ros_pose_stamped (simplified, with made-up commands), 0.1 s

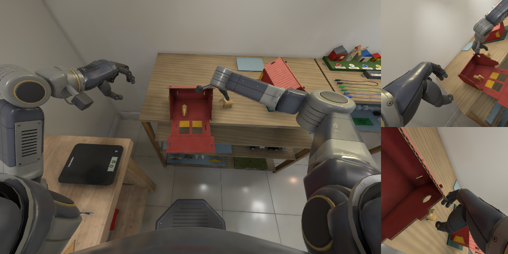R 646 -179 955, 2 -43 -90, 100 4 0, 48, tips 15 15 125, 24 78 126, 6 78 125, -10 40 66, -21 39 60. L 468 214 1160, 33 -19 -93, -80 47 -38, 48, tips 15 -16 125, 24 -78 126, 7 -79 125, -10 -40 66, -21 -39 60. Base. Head 0 58. Camera 103 1 1509, 53 0 -85, 0 -100 0
right_pose: {position: {x: 0.6456, y: -0.1793, z: 0.9549}, orientation: {x: 0.677, y: 0.703, z: -0.151, w: 0.158}}
right_gripper: {position: 0.0480}
right_thumb: {thumb_x: 0.0152, thumb_y: 0.0151, thumb_z: 0.1249}
right_index: {index_x: 0.0240, index_y: 0.0780, index_z: 0.1255}
right_middle: {middle_x: 0.0062, middle_y: 0.0783, middle_z: 0.1253}
right_ring: {ring_x: -0.0097, ring_y: 0.0403, ring_z: 0.0658}
right_little: {little_x: -0.0214, little_y: 0.0394, little_z: 0.0595}
left_pose: {position: {x: 0.4684, y: 0.2141, z: 1.1596}, orientation: {x: -0.490, y: 0.851, z: -0.166, w: 0.097}}
left_gripper: {position: 0.0479}
left_thumb: {thumb_x: 0.0148, thumb_y: -0.0156, thumb_z: 0.1246}
left_index: {index_x: 0.0241, index_y: -0.0784, index_z: 0.1257}
left_middle: {middle_x: 0.0068, middle_y: -0.0785, middle_z: 0.1255}
left_ring: {ring_x: -0.0098, ring_y: -0.0403, ring_z: 0.0659}
left_little: {little_x: -0.0212, little_y: -0.0390, little_z: 0.0595}
base: {forward: 0.0000, left: 0.0000, turn_left: 0.000}
head: {pan: 0.001, tilt: 1.012}

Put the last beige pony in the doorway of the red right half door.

right_pose: {position: {x: 0.6453, y: -0.1851, z: 0.9388}, orientation: {x: 0.669, y: 0.710, z: -0.150, w: 0.160}}
right_gripper: {position: 0.0475}
right_thumb: {thumb_x: 0.0153, thumb_y: 0.0152, thumb_z: 0.1249}
right_index: {index_x: 0.0242, index_y: 0.0780, index_z: 0.1255}
right_ring: {ring_x: -0.0097, ring_y: 0.0404, ring_z: 0.0657}
right_little: {little_x: -0.0210, little_y: 0.0394, little_z: 0.0596}
left_pose: {position: {x: 0.4686, y: 0.2143, z: 1.1595}, orientation: {x: -0.490, y: 0.851, z: -0.166, w: 0.097}}
left_gripper: {position: 0.0482}
left_thumb: {thumb_x: 0.0149, thumb_y: -0.0153, thumb_z: 0.1246}
left_index: {index_x: 0.0240, index_y: -0.0786, index_z: 0.1257}
left_middle: {middle_x: 0.0068, middle_y: -0.0786, middle_z: 0.1255}
left_little: {little_x: -0.0209, little_y: -0.0389, little_z: 0.0596}
head: {pan: 0.002, tilt: 1.011}
